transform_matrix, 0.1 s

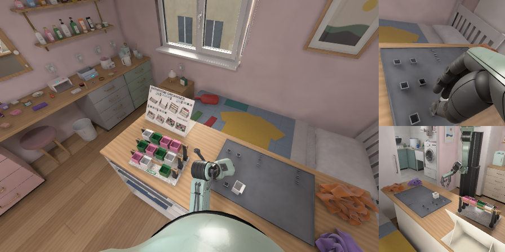R 513 9 195, 24 9 -97, 58 -81 7, 14, tips 19 40 149, 30 72 150, 8 73 150, -13 48 80. Base. Camera 105 28 934, 64 24 -73, 35 -94 0
matrix: 0.780 0.579 0.240 0.513 0.576 -0.813 0.089 0.009 0.246 0.069 -0.967 0.195; gripper: 0.014; thumb: 0.019 0.040 0.149; index: 0.030 0.072 0.150; middle: 0.008 0.073 0.150; ring: -0.013 0.048 0.080
base: 0.000 0.000 0.000

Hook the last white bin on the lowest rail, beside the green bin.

matrix: 0.859 0.444 0.256 0.516 0.444 -0.894 0.061 -0.009 0.256 0.062 -0.965 0.194; gripper: 0.013
